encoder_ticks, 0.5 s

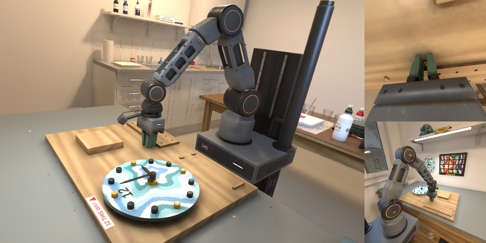R joints 15 22 121 0 38 -15, 428 -99 34, 0 0 -100, 0 -100 0, 12. Torso joints 486. Base. Camera 858 517 393, -64 -69 -33, -75 65 12
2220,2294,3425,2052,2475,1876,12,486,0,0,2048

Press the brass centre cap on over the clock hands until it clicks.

2193,2214,3391,2051,2589,1904,0,486,0,0,2048
